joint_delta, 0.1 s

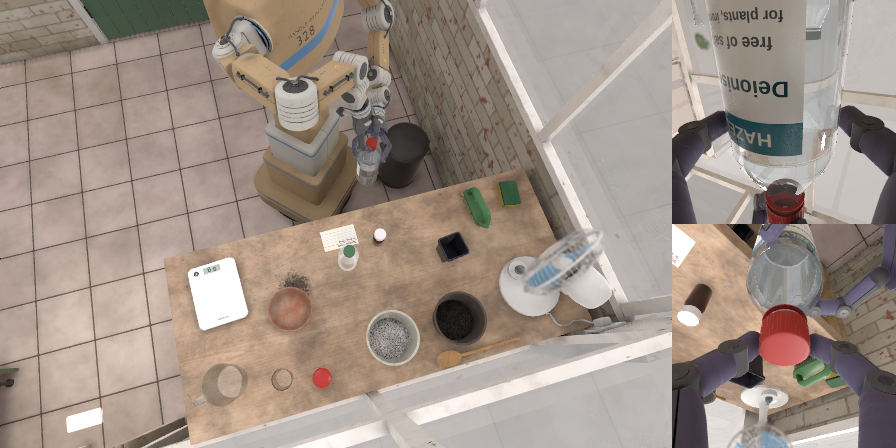R joints 114 25 -112 120 -70 -7 94, 408 -191 1175, 34 0 -94, 0 100 0, 27, tips 0 -22 146, 0 22 146. L joints 35 -2 -81 56 9 21 -52, 407 -186 1076, 34 -94 0, 94 34 0, 73, tips 0 45 146, 0 -45 146. Torso joints 713. Camera 608 -794 2291, -14 27 -95, 87 50 1

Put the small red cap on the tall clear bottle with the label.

R503500502502498503502485t500527487i500461479 L500500500501500500500439t500475496i500541489
